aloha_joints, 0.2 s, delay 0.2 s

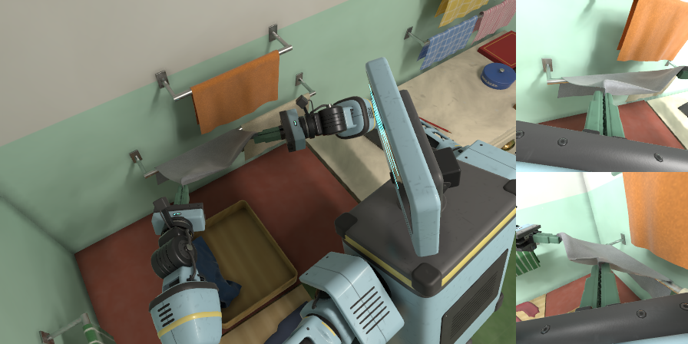R joints 97 15 -60 110 43 -45 36, 500 139 435, 47 88 -11, 88 -47 -1, 2. L joints 55 111 -24 118 -33 24 -38, 481 390 441, 80 -52 -31, -54 -84 0, 2. Torso joints 445. Base. Camera -16 511 1220, 45 -32 -83, -61 -79 -3
[0.965, 1.942, -0.410, 2.064, -0.584, 0.422, -0.661, 0.01, 1.695, 0.259, -1.040, 1.922, 0.748, -0.785, 0.627, 0.02, 0.445, 0.000, 0.000, 0.000]

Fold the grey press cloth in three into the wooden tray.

[0.904, 2.244, -0.226, 2.086, -0.502, 0.496, -0.416, 0.00, 1.892, 0.264, -0.991, 1.851, 1.053, -0.873, 0.531, 0.00, 0.445, 0.000, 0.000, -0.001]
